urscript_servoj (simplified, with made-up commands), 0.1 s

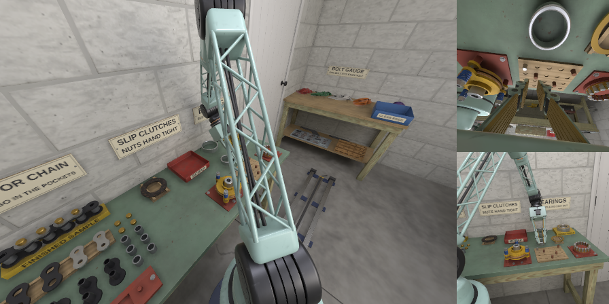R joints 34 41 107 -23 68 -17, 428 -417 85, -64 0 -77, -1 -100 2, 25. Torso joints 27. Base. Camera 36 145 670, 51 -61 -61, -76 -65 0
servoj([0.5941, 0.7080, 1.8760, -0.4004, 1.1943, -0.3019])
rq_move(219)
set_torso([0.027])
set_base([0.000, 0.000, 0.0000])

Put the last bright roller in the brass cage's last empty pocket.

servoj([0.5638, 0.7137, 1.8990, -0.3765, 1.1702, -0.2991])
set_base([0.000, 0.000, -0.0001])
